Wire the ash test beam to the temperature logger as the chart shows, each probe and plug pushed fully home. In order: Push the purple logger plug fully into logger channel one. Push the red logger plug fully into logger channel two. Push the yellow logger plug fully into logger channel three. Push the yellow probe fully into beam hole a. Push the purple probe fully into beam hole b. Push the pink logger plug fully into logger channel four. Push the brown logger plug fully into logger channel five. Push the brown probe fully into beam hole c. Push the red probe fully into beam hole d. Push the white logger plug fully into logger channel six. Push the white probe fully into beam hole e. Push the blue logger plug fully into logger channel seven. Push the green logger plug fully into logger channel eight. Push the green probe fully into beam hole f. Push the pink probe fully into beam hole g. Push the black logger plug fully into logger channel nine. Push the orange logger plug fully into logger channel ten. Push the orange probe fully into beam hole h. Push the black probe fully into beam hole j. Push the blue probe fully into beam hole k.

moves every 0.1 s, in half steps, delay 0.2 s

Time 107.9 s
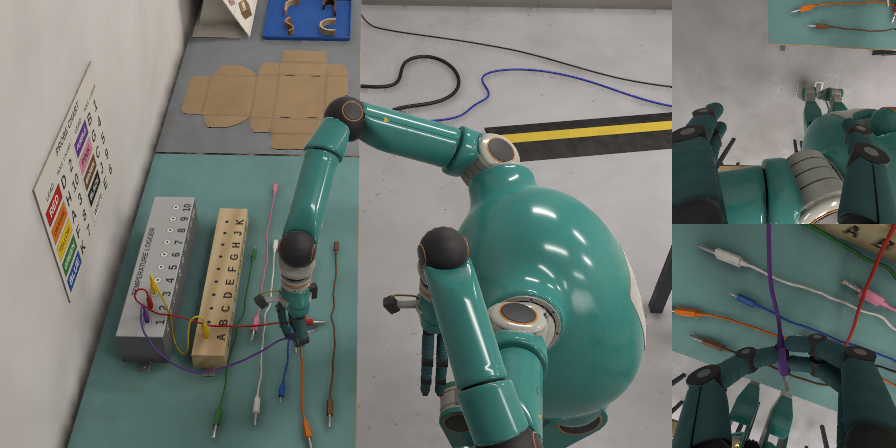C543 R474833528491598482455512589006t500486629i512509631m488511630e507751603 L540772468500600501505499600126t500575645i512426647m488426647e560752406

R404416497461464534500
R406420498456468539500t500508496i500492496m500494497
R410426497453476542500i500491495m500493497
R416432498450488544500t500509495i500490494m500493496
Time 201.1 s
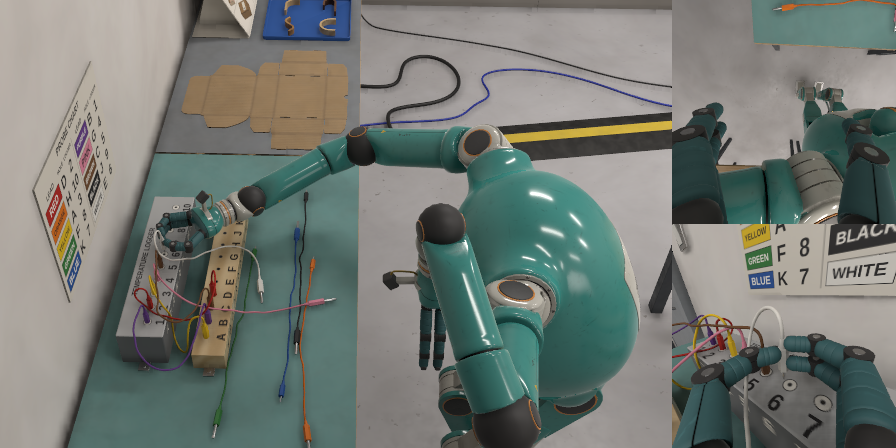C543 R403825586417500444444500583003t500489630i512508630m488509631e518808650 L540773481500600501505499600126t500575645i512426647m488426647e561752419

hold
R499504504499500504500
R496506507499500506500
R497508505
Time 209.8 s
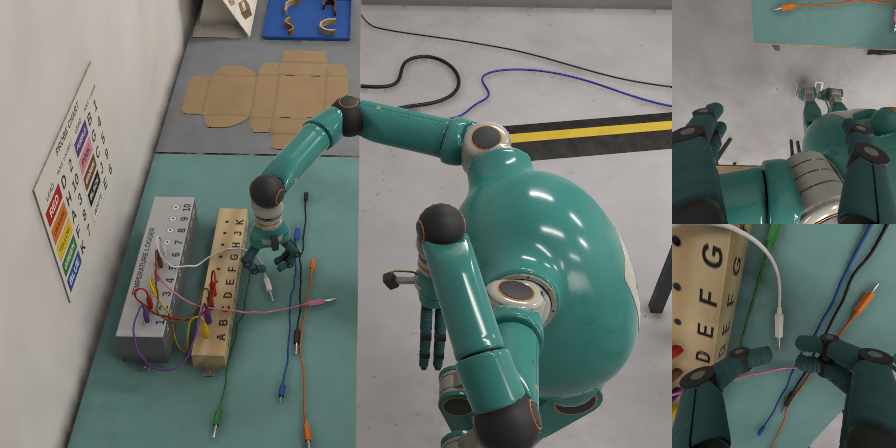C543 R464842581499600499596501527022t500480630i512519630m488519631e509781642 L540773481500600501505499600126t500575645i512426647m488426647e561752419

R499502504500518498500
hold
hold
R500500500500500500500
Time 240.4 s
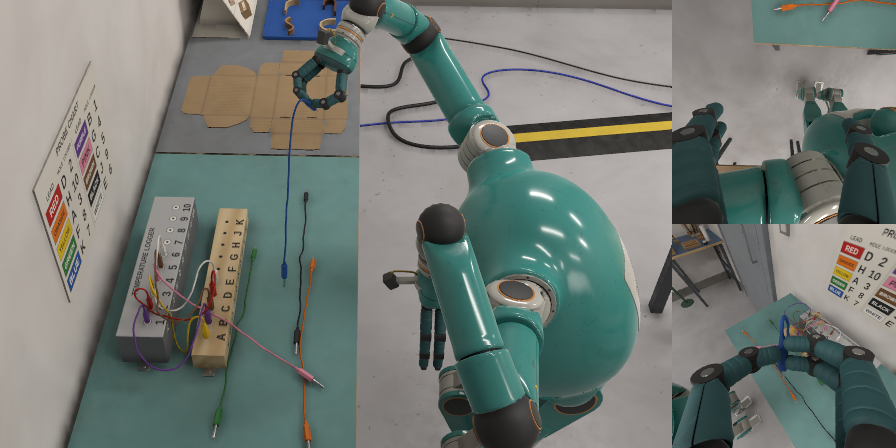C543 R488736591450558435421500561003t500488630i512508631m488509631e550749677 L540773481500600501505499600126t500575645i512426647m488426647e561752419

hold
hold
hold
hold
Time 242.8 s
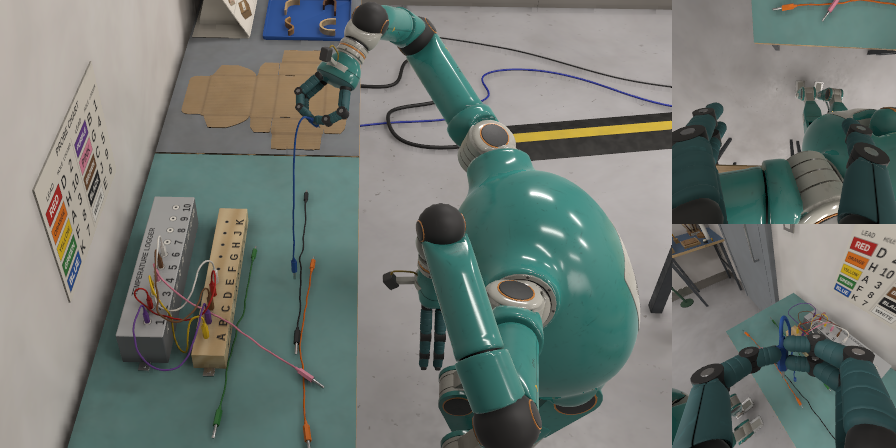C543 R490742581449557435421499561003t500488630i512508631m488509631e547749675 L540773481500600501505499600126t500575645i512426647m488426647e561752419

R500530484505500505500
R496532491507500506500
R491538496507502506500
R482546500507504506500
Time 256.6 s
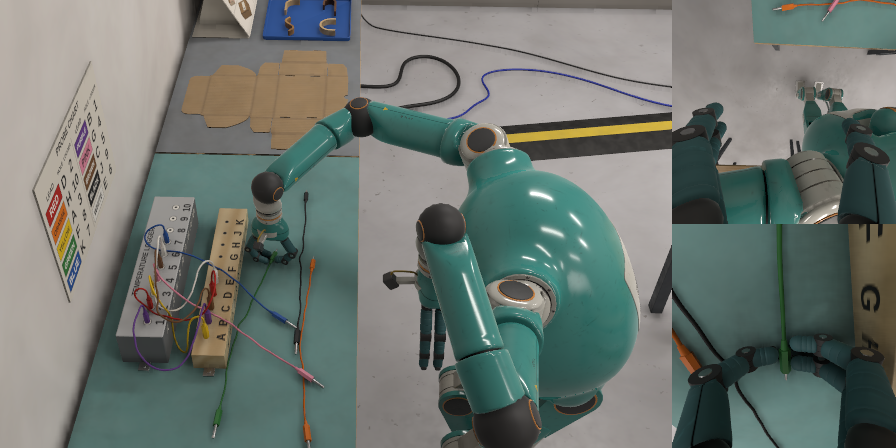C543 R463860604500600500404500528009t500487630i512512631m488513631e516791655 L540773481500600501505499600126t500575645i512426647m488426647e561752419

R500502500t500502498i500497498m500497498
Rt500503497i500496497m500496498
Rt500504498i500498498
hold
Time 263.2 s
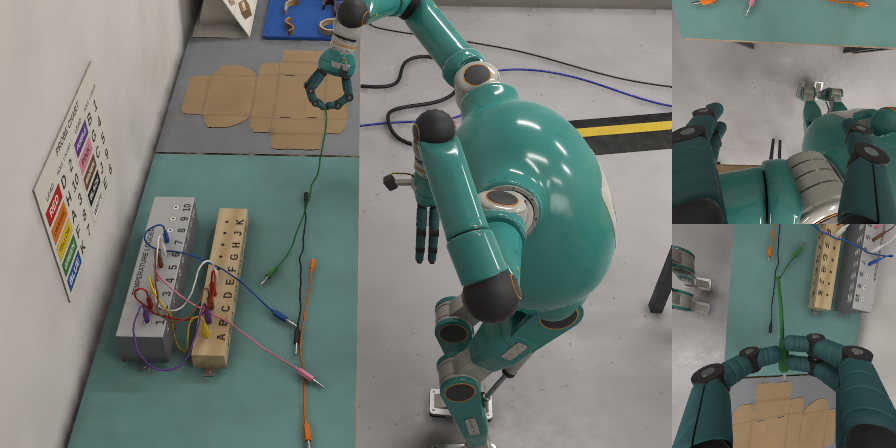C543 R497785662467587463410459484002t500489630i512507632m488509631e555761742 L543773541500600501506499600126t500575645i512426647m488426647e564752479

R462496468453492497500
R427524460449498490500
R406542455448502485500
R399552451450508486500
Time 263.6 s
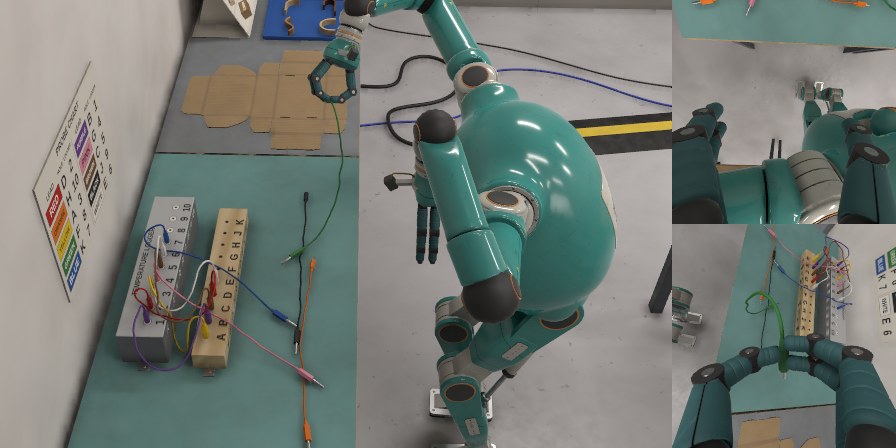C543 R492782655469569435412453492002t500489630i512507632m488509631e560763745 L543773541500600501505499600126t500575645i512426647m488426647e563752479

R397556448451516490500
R397556448452522495500
R397556448456524495500
R398556446460528496500e446576460
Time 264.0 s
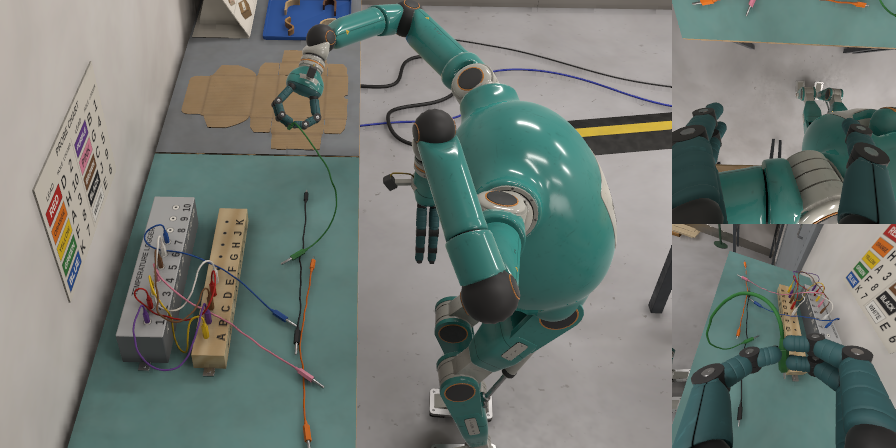C543 R469793644467543416409462517002t500489630i512507632m488509631e545779740 L543773541500600501506499600126t500575645i512426647m488426647e563752479

R398556444462532497500e448570452
R400556445462534497500e447564446
R400556445464536495500e445556437
R400552445468538496500
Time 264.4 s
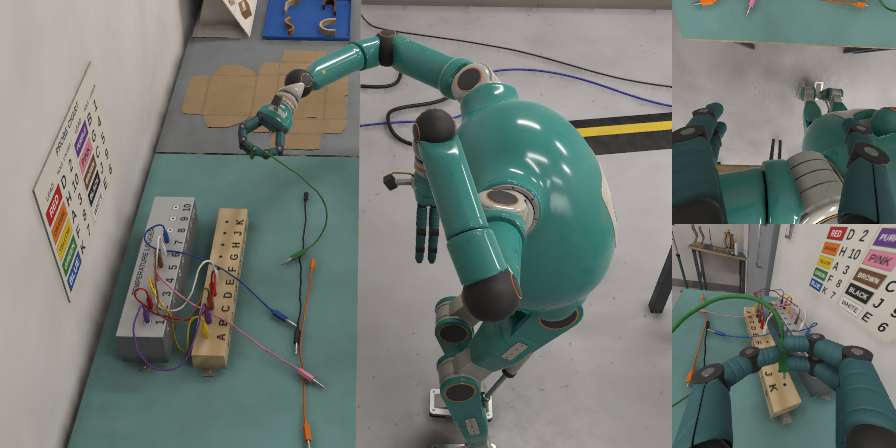C543 R447805632449519416415474546002t500489630i512507632m488509631e533796730 L543773541500600501506499600126t500575645i512426647m488426647e564752479

R403548443470538497500
R409546443474536496500
R415540444479534495500
R420534448484528496500
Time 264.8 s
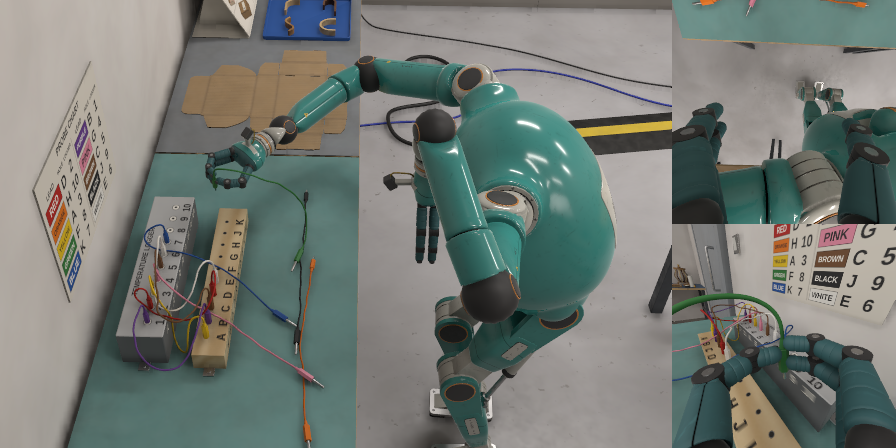C543 R425815621429504430430490571002t500489630i512508632m488509631e520802713 L543773541500600501506499600126t500575645i512426647m488426647e563752479

R430530450488522497500
R439524456492514498500
R450518461496508499500e489536417
R464516471e498532434
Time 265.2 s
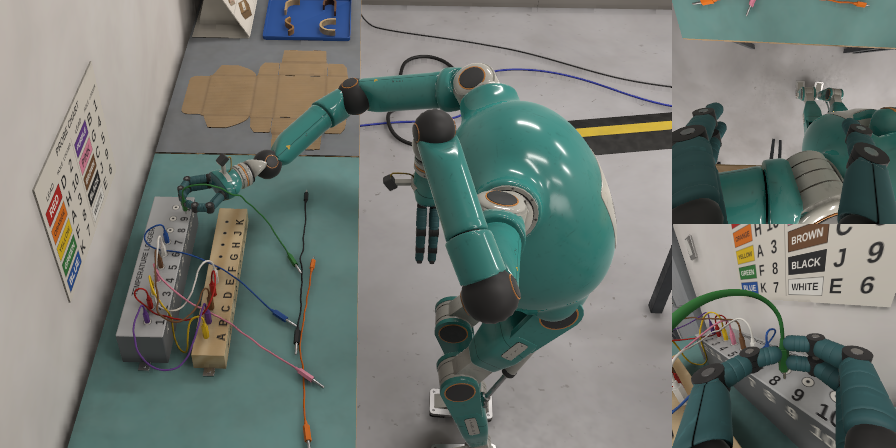C543 R409822611419499442442499581002t500489630i512508632m488509632e513807693 L543773541500600501506499600126t500575645i512426647m488426647e563752479

R476512482e502524451
R487508493500502498500e502514474
Re500506492
R498500500
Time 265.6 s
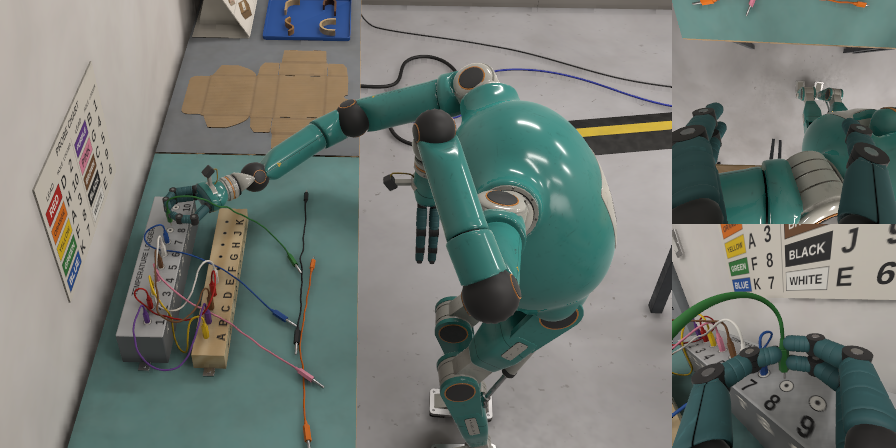C543 R403825607417500444444500583002t500489630i512508632m488509632e513813682 L543773541500600501506499600126t500575645i512426647m488426647e564752479

hold
hold
hold
hold
hold
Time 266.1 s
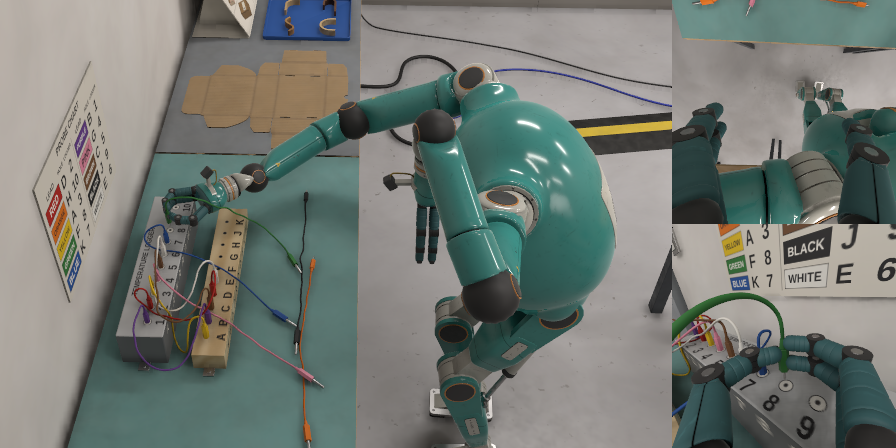C543 R403825607417500444444500583002t500489630i512508632m488509632e513813682 L543773541500600501506499600126t500575645i512426647m488426647e564752479

hold
R500500498
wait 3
R500502500499500504500
R500506500499500506500
R500510500499500504500
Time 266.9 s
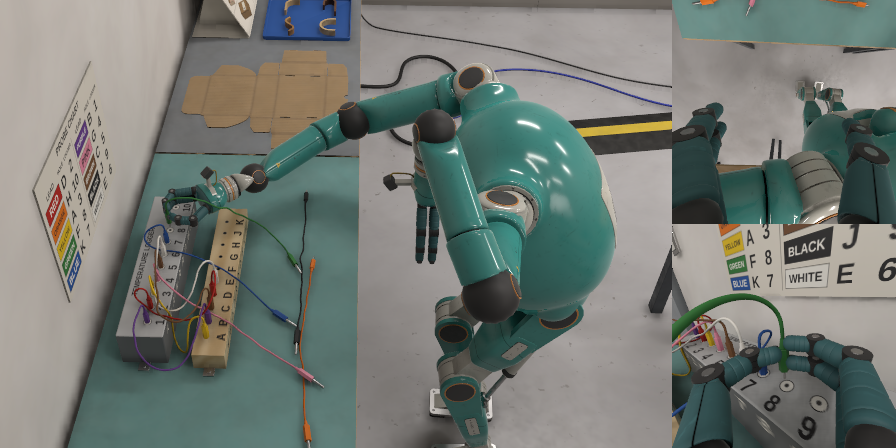C543 R403825607417500444444500583002t500489630i512508632m488509632e513814681 L543773541500600501506499600126t500575645i512426647m488426647e564752479

R498508500
R500508500500500502500
R500506500
R500510500
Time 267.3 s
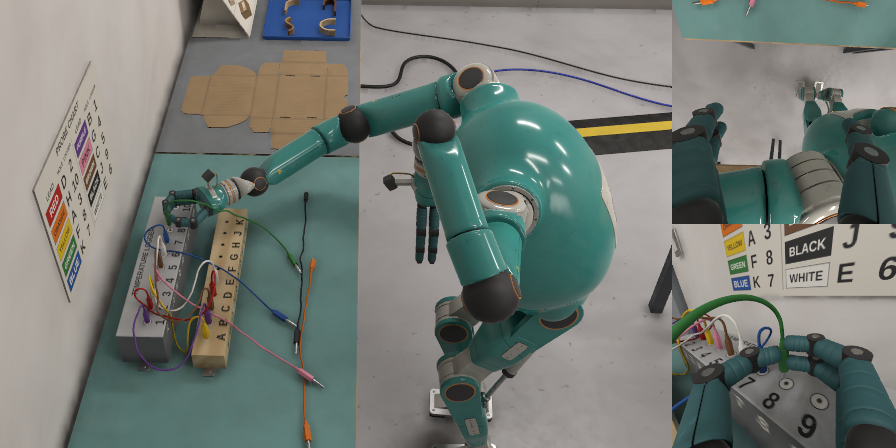C543 R403826607417497444444499583002t500489630i512508632m488509632e513815680 L543773541500600501506499600126t500575645i512426647m488426647e564752479

R500510500
R500512500
R500518500500500498500
R500520498501498496500
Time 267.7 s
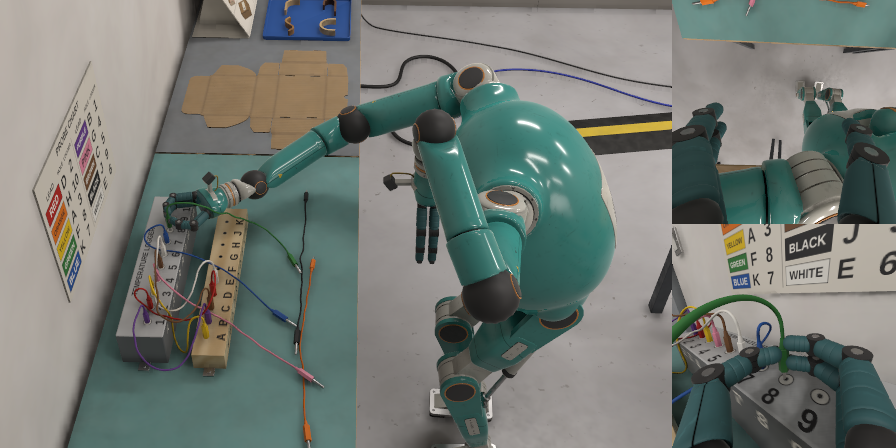C543 R403828607417496444444498583002t500489630i512508632m488509631e513815680 L543773541500600501506499600126t500575645i512426647m488426647e564752479

R500524498
R500524498502500499500t500521483i500481487m500481487
R500528498
R500530498
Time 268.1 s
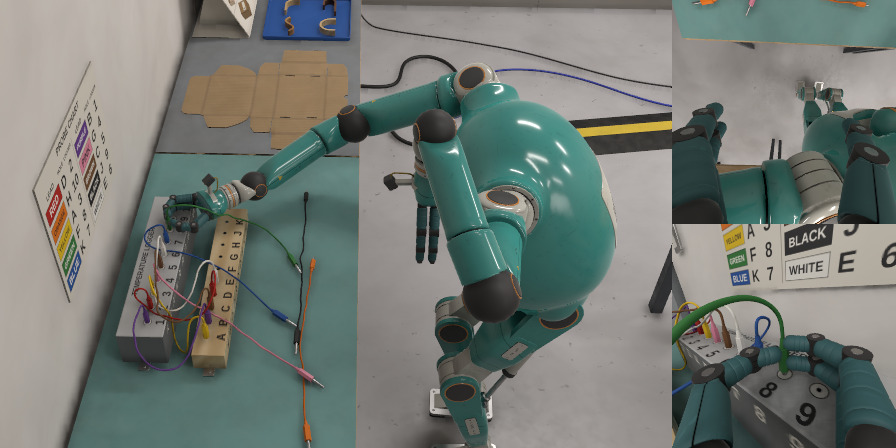C543 R403830607417497444444499583002t500489630i512508632m488509632e512814679 L543773541500600501506499600126t500575645i512426647m488426647e564752479

R502530499
R502524499501500496500
hold
hold
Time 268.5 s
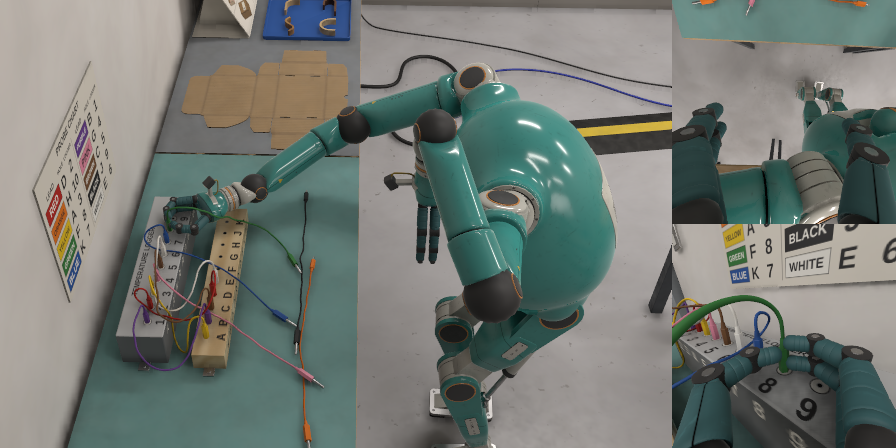C543 R403831607417497444444498583002t500489630i512508632m488509631e512814678 L543773541500600501506499600126t500575645i512426647m488426647e564752479

R500516498t500519485i500484488m500483489
R500508498t500508493i500494494m500493494
R502504499t500495498i500507498m500505498
R502500499t500490500i500512499m500510499
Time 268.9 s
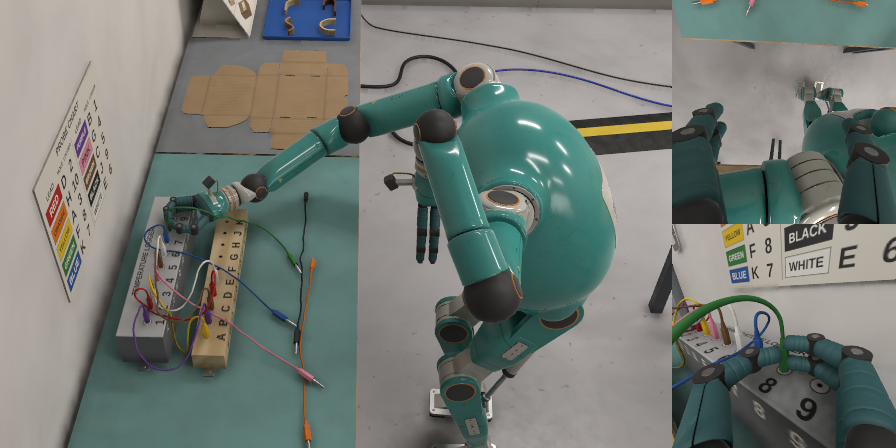C543 R403831607417498444444499583002t500489630i512508632m488509631e513814678 L543773541500600501505499600126t500575645i512426647m488426647e564752479

Rt500489501i500513500m500511500
R500496500t500493501i500508501m500508501
Ri500503500m500503500
R502500500
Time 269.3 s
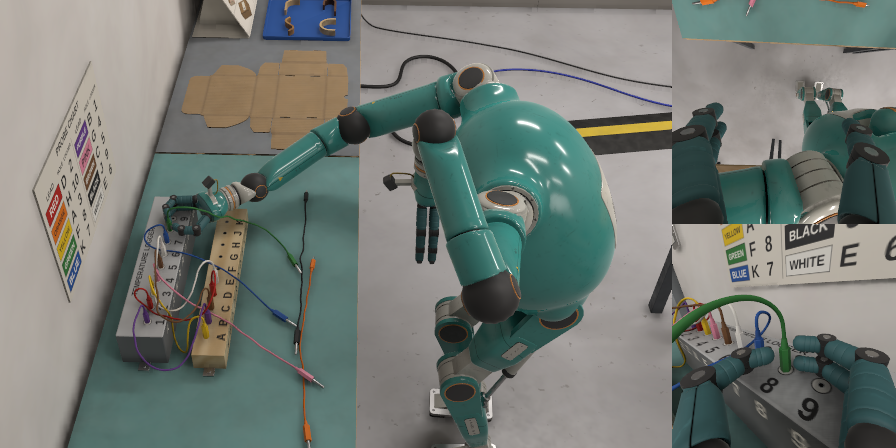C543 R403831607417499444444499583023t500479630i512519631m488519630e513815679 L543773541500600501505499600126t500575645i512426647m488426647e564752479

R509502506m500499500
R517502516t500501500
R525498533500500498500e524536545
R529494548503496497500e526524564
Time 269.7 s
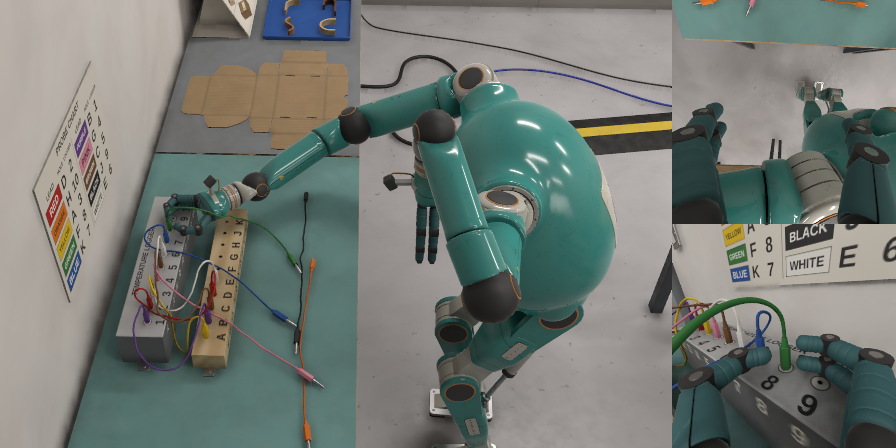C543 R405831608417499444444499583023t500479629i512520630m488519630e514817682 L543773541500600501506499600126t500575645i512426647m488426647e564752479

R530490565510490494500e516488586
R526486578515484487500
R525480584522476479500e511448591
R525474584526472469500e511442575
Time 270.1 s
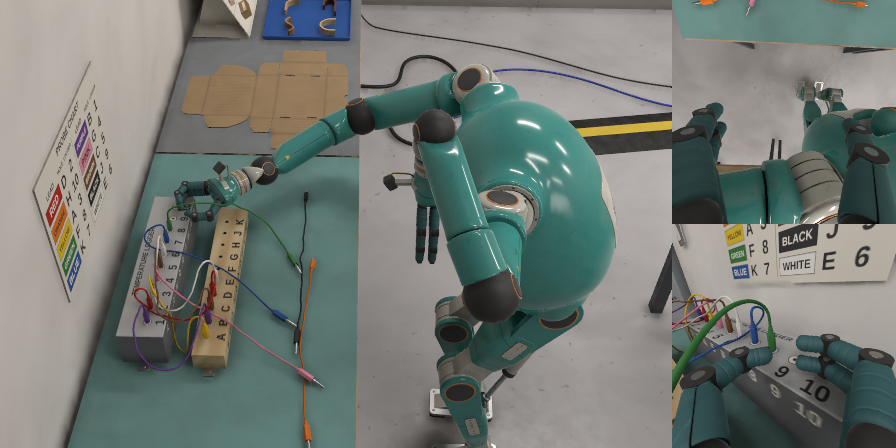C543 R411830622421507439438497579022t500480629i512520630m488519630e518815699 L543773541500600501506499600126t500575645i512426647m488426647e564752479

R528470573525472457500e501422556
R534464554521476447500
R546464522519486441500
R556464491515498438500
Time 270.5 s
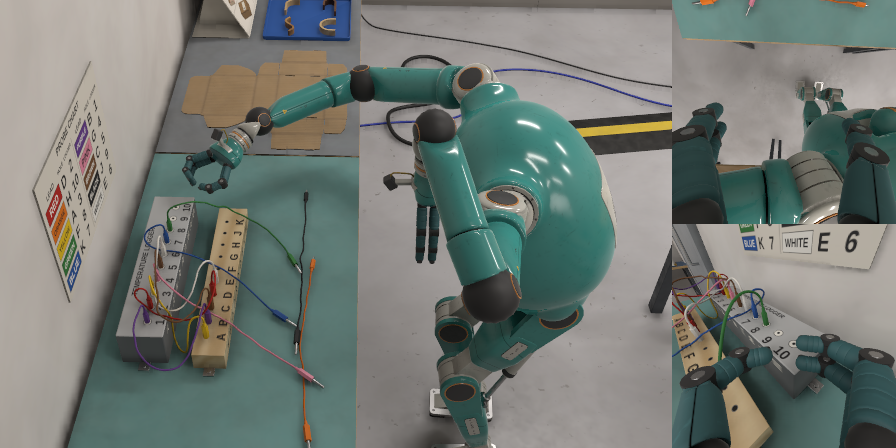C543 R418824637442539429424505565022t500480629i512520630m488519630e519799712 L543773541500600501505499600126t500575645i512426647m488426647e563752479

R563474470513512437500
R568488459513522437500
R569496453514532444500
R570502451514542450500
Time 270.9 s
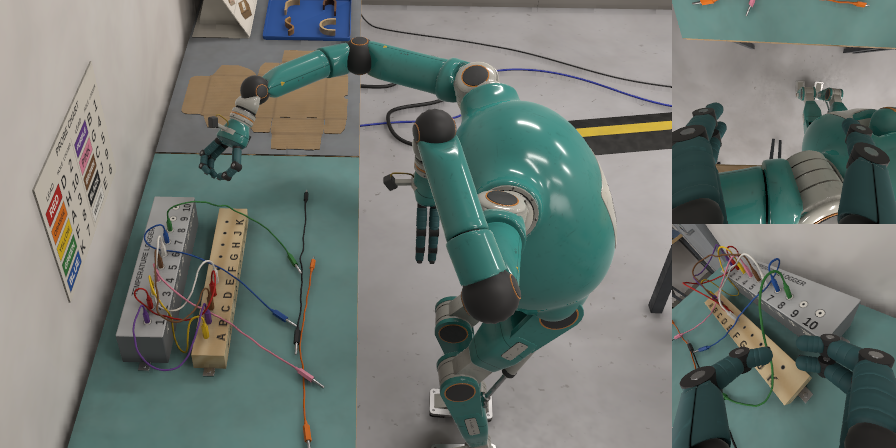C543 R432819631463567436437532571022t500480629i512520630m488519630e516781711 L543773541500600501506499600126t500575645i512426647m488426647e563752479

R571508451513550456500
R571510451512556460500
R569510453508560465500
R567508452504564468500
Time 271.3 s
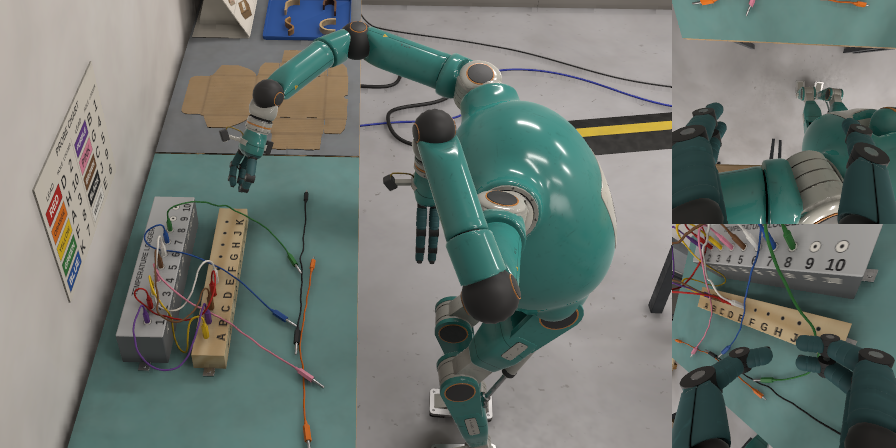C543 R448821621469584455479540589022t500480629i512520630m488519630e514767704 L543773541500600501506499600126t500575645i512426647m488426647e563752479

R567510454501566471500e492460455
R562514457500566473500e492464449
R552520463500564473500
R545528468501564469500
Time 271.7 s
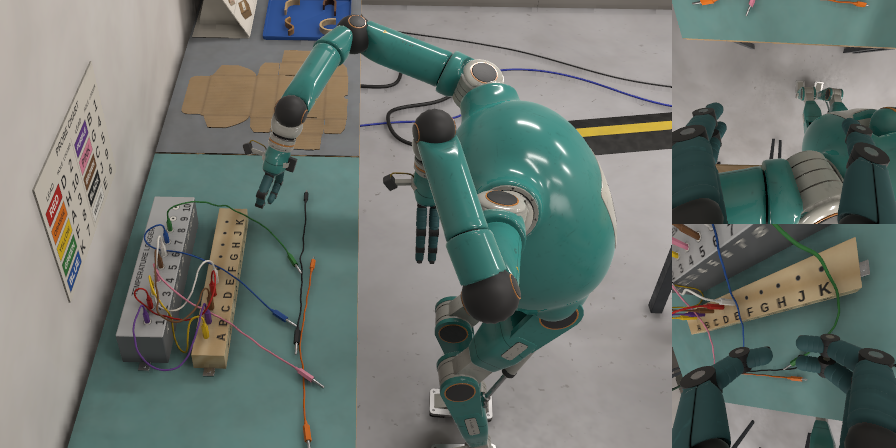C543 R462823612470591471531538587022t500480629i512520630m488519630e512758695 L543773541500600501506499600126t500575645i512426647m488426647e564752479

R533536475506562466500
R524540479512558466500
R521546482516552469500
R518546484517546471500
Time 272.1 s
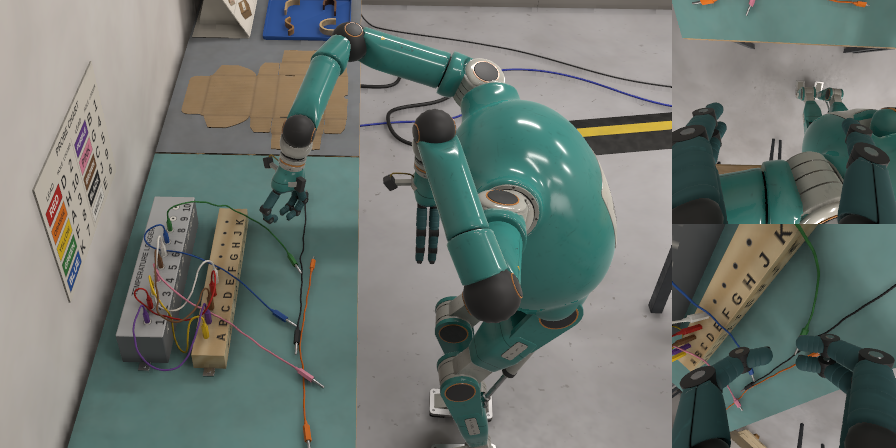C543 R470831606483598487574521564022t500480629i512520630m488519630e509759681 L543773541500600501506499600126t500575645i512426647m488426647e564751479

R515540487514532477500
R513534489510520486500
R508520494506510493500
hold
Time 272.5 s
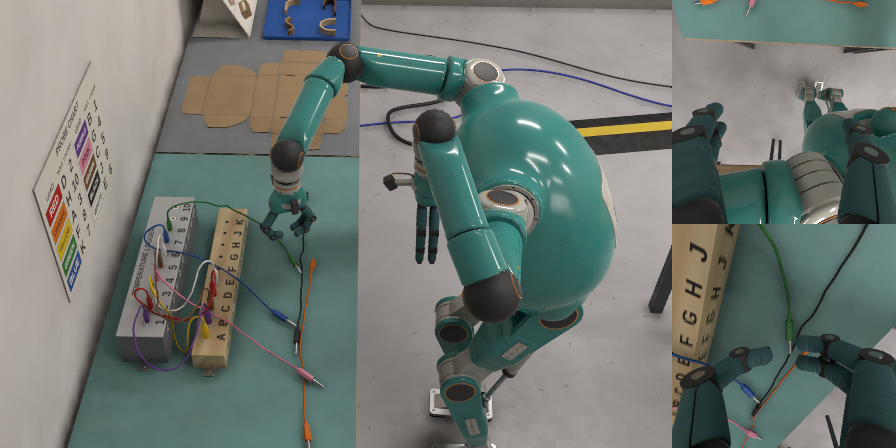C543 R474840603499600499590501543022t500480629i512520630m488519630e507765669 L543773541500600501506499600126t500575645i512426647m488426647e564751479

hold
R500500502
hold
hold
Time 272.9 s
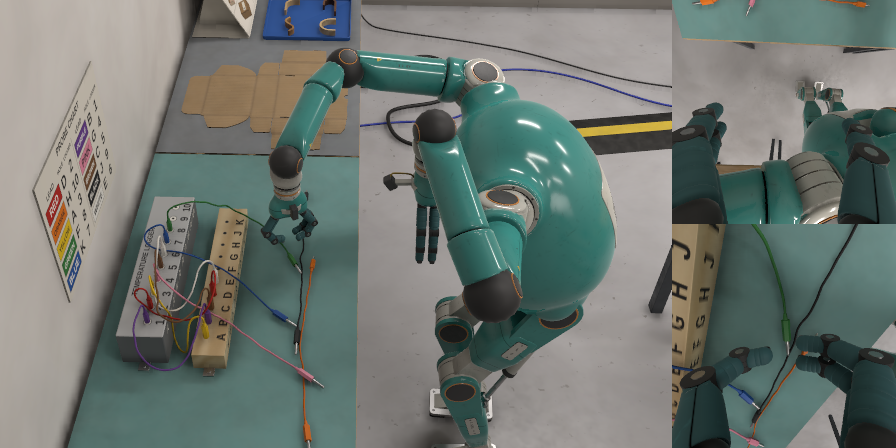C543 R474841603500600500591500542022t500480629i512520630m488519630e507765668 L543773541500600501506499600126t500575645i512426647m488426647e564751479

hold
R500518500
R500538502500498500500
R501556504
R501560504500498500500
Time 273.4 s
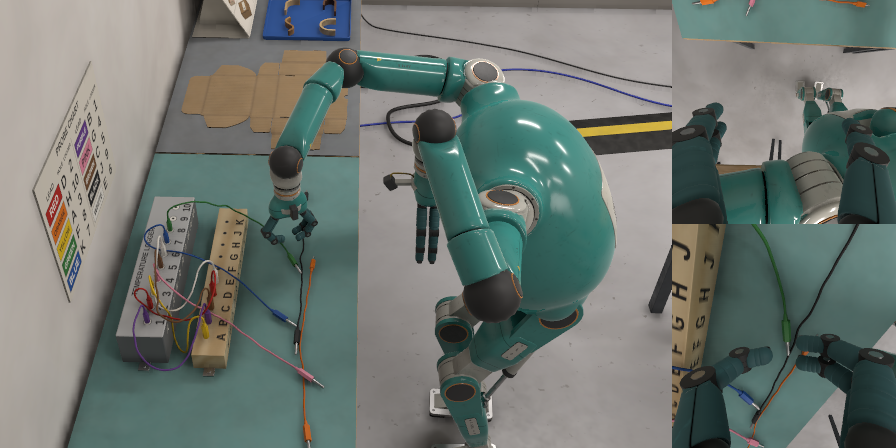C543 R474843603500600500591500543022t500480629i512520630m488519630e506768668 L543773541500600501506499600126t500575645i512426647m488426647e564751479

R501558502
R500546502e498520493
R500532500498498501500
R500518500
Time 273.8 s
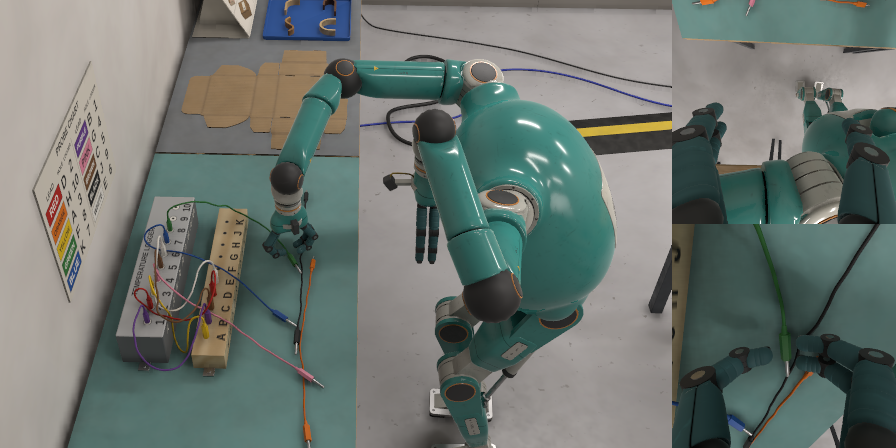C543 R474856604500600500590500544022t500480629i512520630m488519630e506774667 L543773541500600501505499600126t500575645i512426647m488426647e564752479

R500508500500500500500
hold
hold
hold
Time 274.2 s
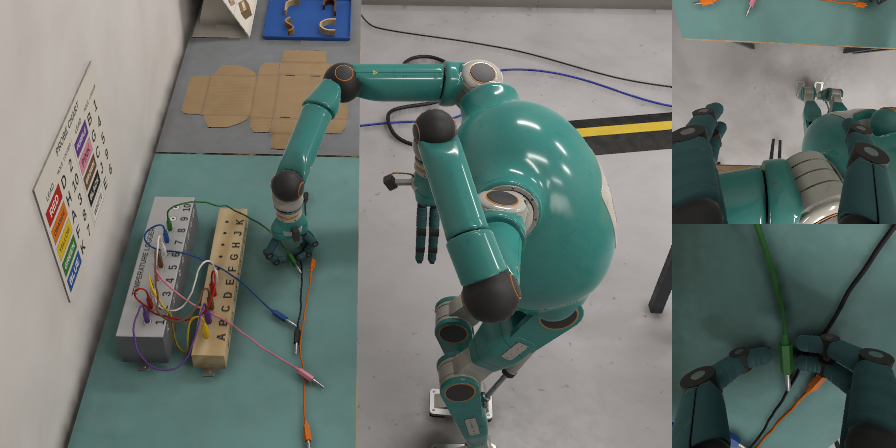C543 R474859604500600500590500544022t500480629i512520630m488519630e505775667 L543773541500600501505499600126t500575645i512426647m488426647e564752479

hold
Rt500504500i500495500m500496500
R500502498
Rt500504500i500495500m500496500
R500502498t500503500i500495500m500496500
Rt500503500i500495500m500496501
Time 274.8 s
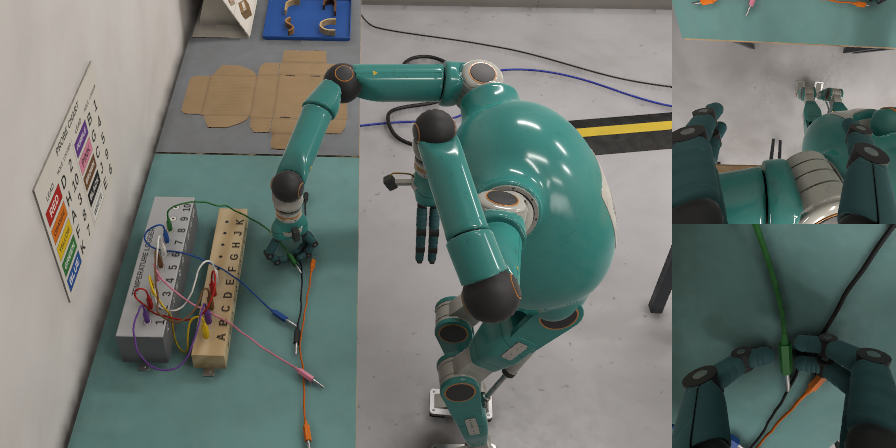C543 R474859604500600500590500544016t500483629i512516630m488516630e505775667 L543773541500600501506499600126t500575645i512426647m488426647e564752479

Rt500503500i500495500m500496501
Rt500503500i500495500m500496501
Rt500499500i500501500m500496501
Rt500503498i500497498m500497499
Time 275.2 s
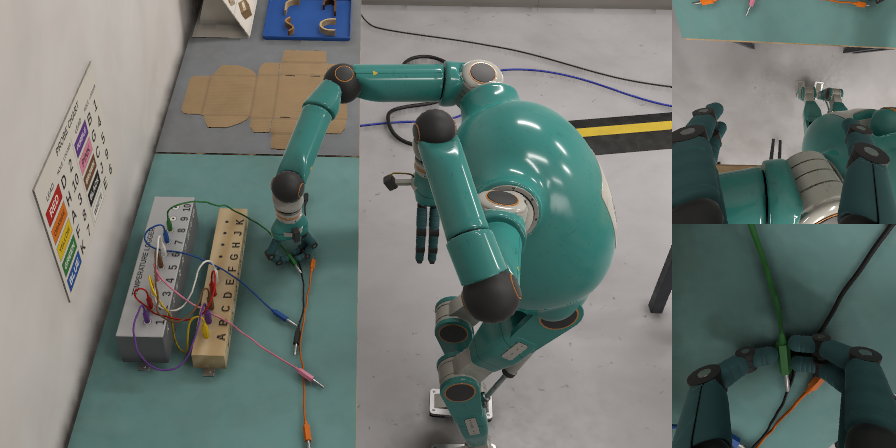C543 R475859604500600500590500544009t500486630i512512631m488513630e505775667 L543773541500600501506499600126t500575645i512426647m488426647e564752479

Ri500496498
Rt500504498
hold
hold
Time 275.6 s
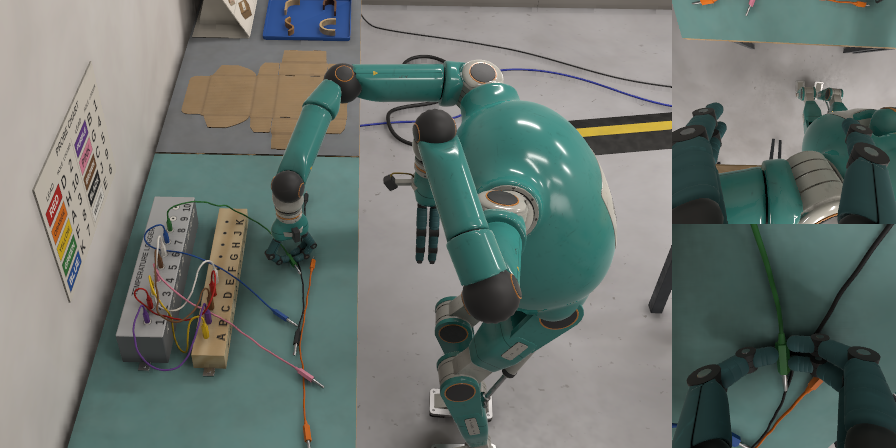C543 R474859604500600500590500544007t500486629i512510630m488511630e505775667 L543773541500600501506499600126t500575645i512426647m488426647e564752479

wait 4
R500500500
R500492500
R498480500500498500500
R496456499498490501500
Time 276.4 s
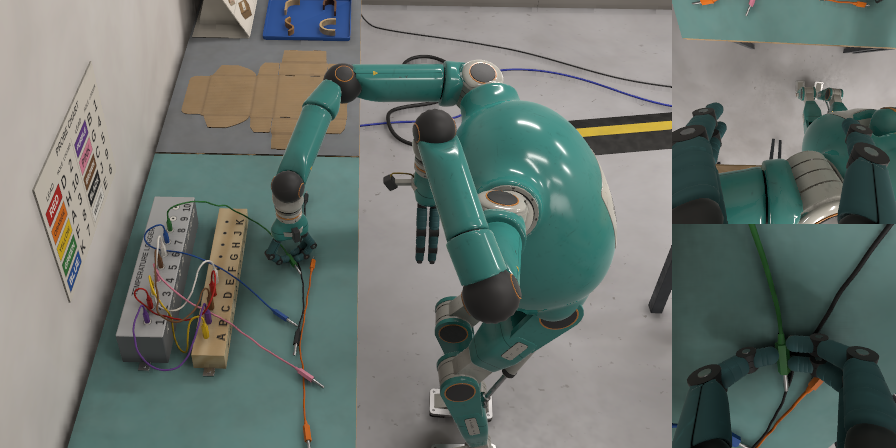C543 R474859604500600500590500544007t500487629i512510630m488511630e505775667 L543773541500600501506499600126t500575645i512426647m488426647e564752479

R493436496493480504500
R484422490490466506500t500504498i500496498m500497499
R476416482486454509500t500505498
R462418470483446512500t500506497i500495497m500496498
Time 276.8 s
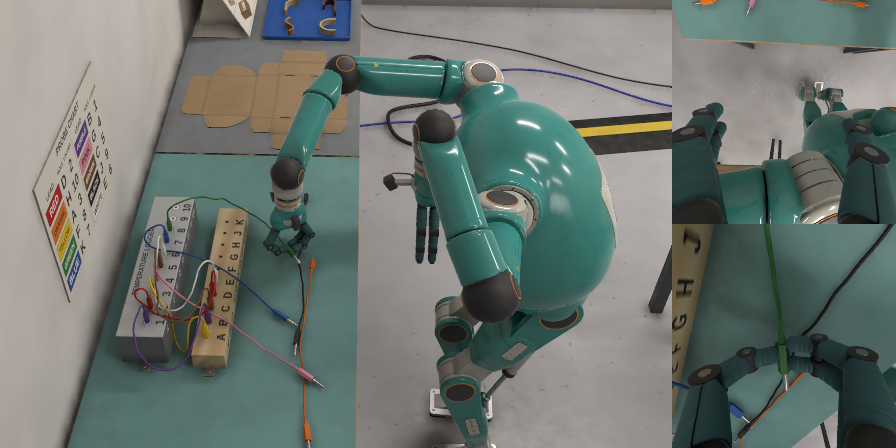C543 R473846602497600495582505557007t500487629i512510631m488511630e506769670 L543773541500600501506499600126t500575645i512426647m488426647e564752479

R452428462480440516500i500494497
R447434454477438517500t500507496m500495498
R445438454476438521500i500493497
R447442456475440525500
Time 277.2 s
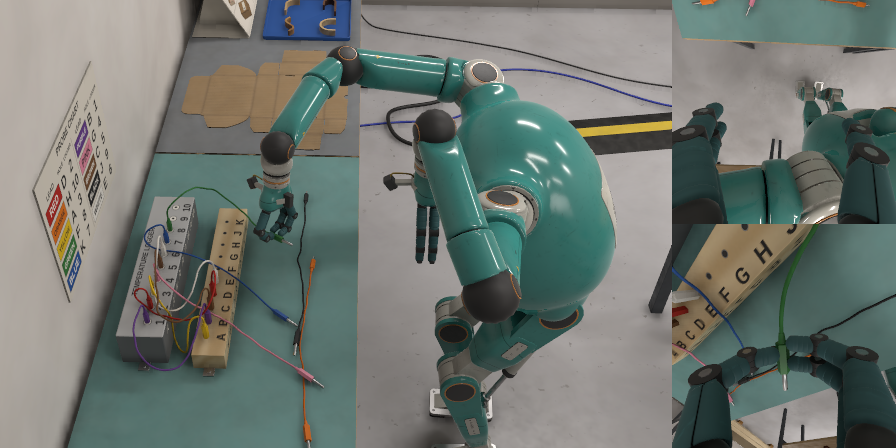C543 R463830594492597478549523584006t500487629i512510631m488511630e506766671 L543773541500600501505499600126t500575645i512426647m488426647e564752479

R451446457475440527500t500508495i500492496m500494497
R452448460476442531500
R452450460475446535500t500510494i500491495m500493496
R454452462474448539500
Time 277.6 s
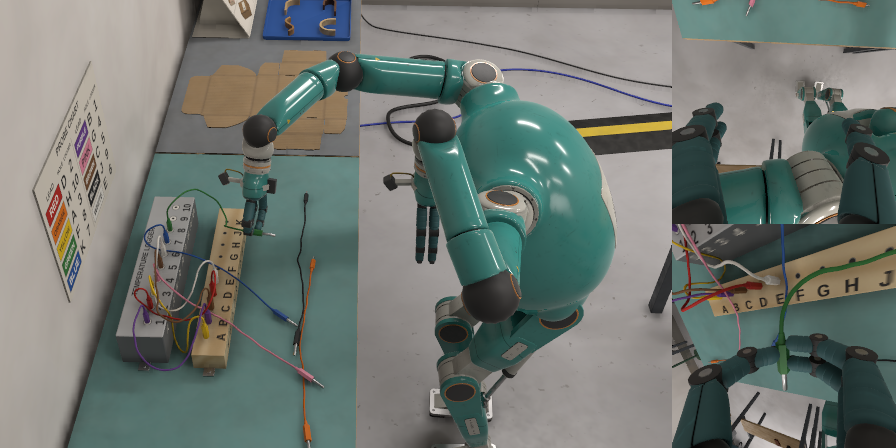C543 R452817585488589457503544590006t500487630i512510631m488510630e506769668 L543773541500600501505499600126t500575645i512426647m488426647e564752479

R458454463474450541500
R457454465473456545500t500511493i500490494m500492495
R459458465470462548500
R459458465467470552500
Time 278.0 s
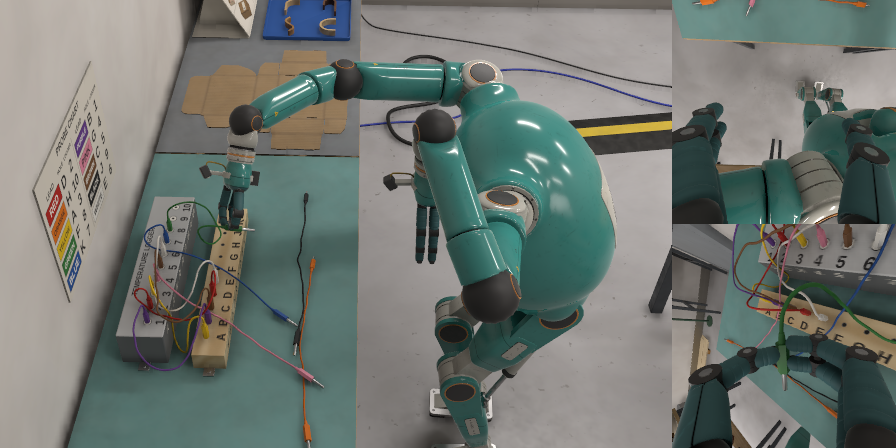C543 R442806576483574435457553573006t500487630i512510631m488510630e506773665 L543773541500600501506499600126t500575645i512426647m488426647e564752479

R463462466464478553500t500512492i500489494m500491495
R469470474461490550500
R479484487454500544500t500513491i500488493m500490494
R494506507448512535500
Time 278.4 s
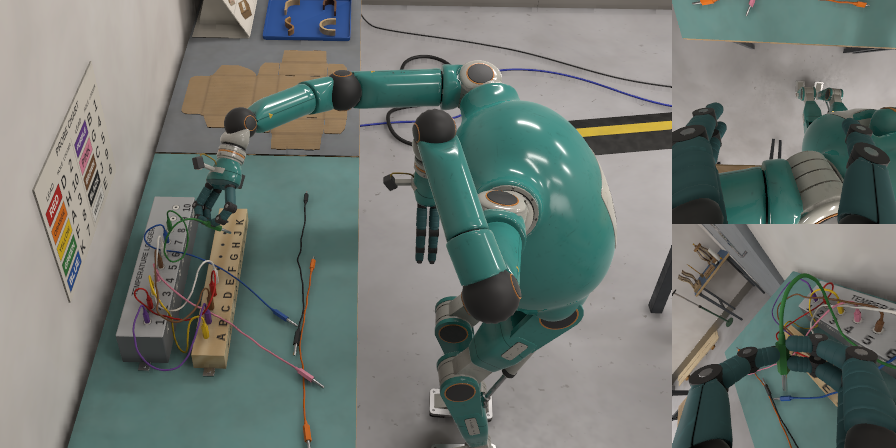C543 R433798569471546416427546550006t500487630i512510631m488510630e505783668 L543773541500600501506499600126t500575645i512426647m488426647e564752479

R512526526444520526500
R527540540444526517500t500514491i500487493m500489494
R534546545446528510500t500515490i500487492
R537544542453526505500
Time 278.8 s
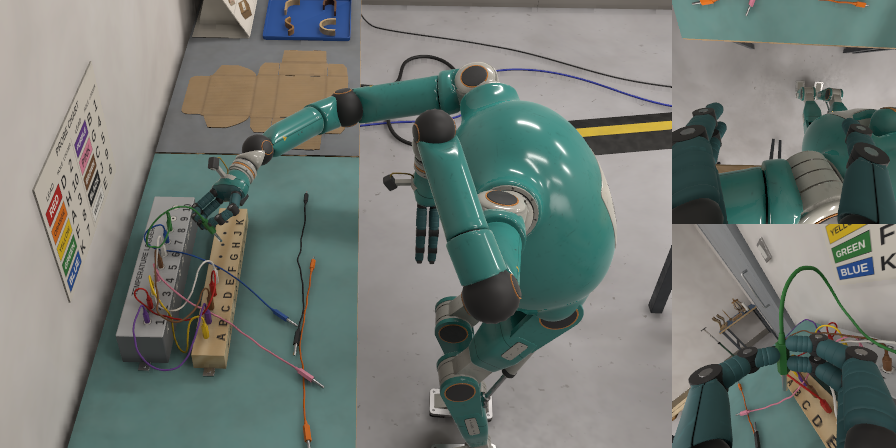C543 R434801574453504412423547543005t500487630i512510631m488510630e510806682 L543773541500600501506499600126t500575645i512426647m488426647e564752479

R536542540462526503500t500516489i500486492m500488493
R531542541478528505500
R530546544496528509500t500516488i500485491m500487492
R532546547517526514500
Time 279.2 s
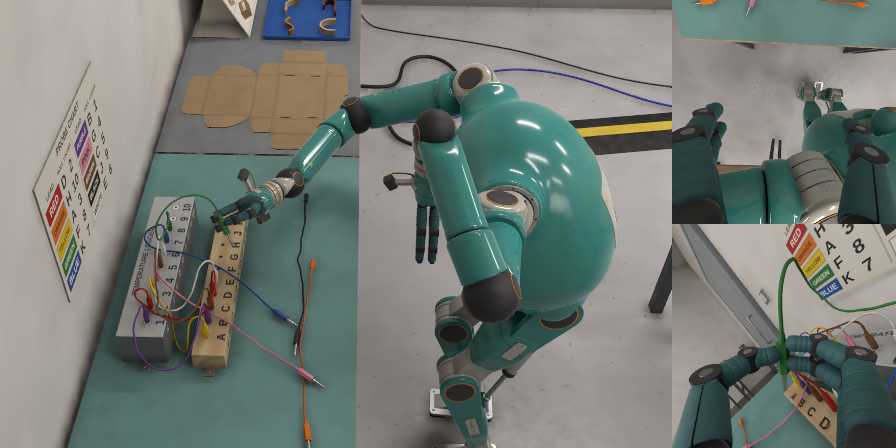C543 R441810583436480426430556545005t500488630i512510631m488510630e516816691 L543773541500600501505499600126t500575645i512426647m488426647e564752479

R529552548535526517500t500517487i500484490
R515548539549526518500
R499544520555522518500t500518486m500486491
R476538496552518517500
